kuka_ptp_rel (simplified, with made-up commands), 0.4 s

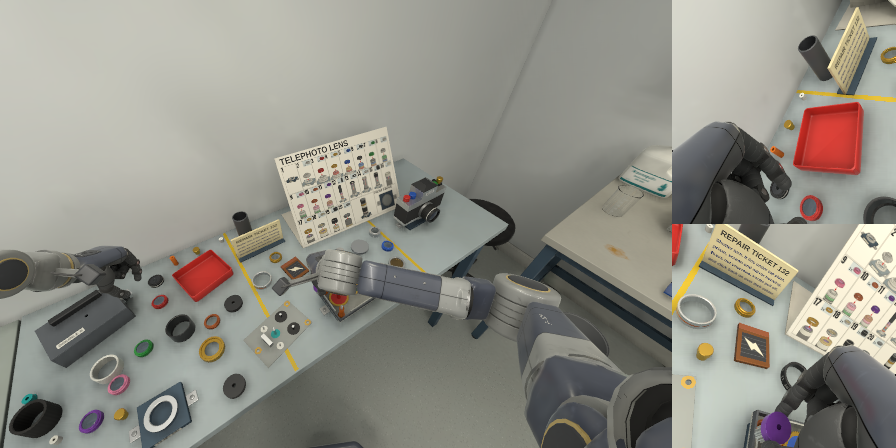R joints 25 56 -91 98 23 -75 63, 487 -6 112, 0 1 -100, 98 20 1, 11, tips 15 27 124, 15 62 125, 6 45 63, -10 43 56, -22 42 51. L joints 86 85 -98 96 84 -46 2, 484 399 191, 0 0 -100, -99 17 0, 14, tips 15 -26 124, 15 -68 126, 7 -43 74, -10 -41 66, -22 -39 60. Torso joints 687. Base. Camera 115 -7 701, 70 -8 -71, -11 -99 0

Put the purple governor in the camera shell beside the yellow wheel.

R: PTP_REL {A1 15.78, A2 -0.25, A3 -2.47, A4 0.57, A5 1.06, A6 4.50, A7 -4.49}
R: GRIP(0.0)
L: PTP_REL {A1 -0.03, A2 -0.15, A3 -0.11, A4 -0.14, A5 -0.05, A6 0.10, A7 -0.12}
L: GRIP(13.9)
SET_torso({t1 1.0})
